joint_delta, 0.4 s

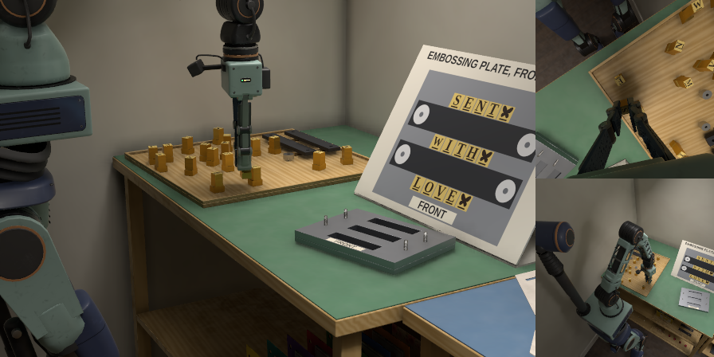R joints 11 33 5 128 -9 19 18, 396 -42 71, 0 0 -100, 27 96 0, 15. Torso joints 412. Base. Camera -292 -1476 498, 44 85 -28, 89 -46 -2

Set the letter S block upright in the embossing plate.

R640465579454458595258485 B500500500
